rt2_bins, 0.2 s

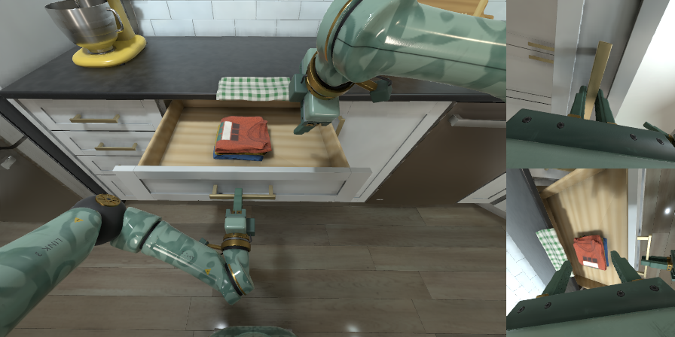R 551 -99 267, 56 9 -82, -83 0 -56, 72. L 483 41 41, 100 0 0, 0 0 100, 17. Base. Head 0 50. Camera 193 0 505, 64 0 -77, 0 -100 0

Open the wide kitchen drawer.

0 128 128 128 128 128 128 87 128 128 128 128 128 128 255 97 128 128 128 128
